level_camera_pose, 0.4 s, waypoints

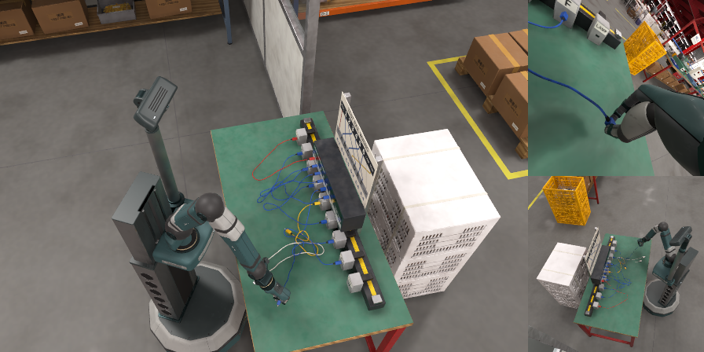R 28 1805 711, -10 99 -3, 91 7 -41, 1, tips 15 36 124, 17 60 126, 7 45 63. Base. Camera 1874, -2 80 60, 100 2 0
R507951428490599497591507459001t500500500i500500500m500500500 B500500500

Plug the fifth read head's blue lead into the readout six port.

R499959428490599506584512447000t502516494i502484494
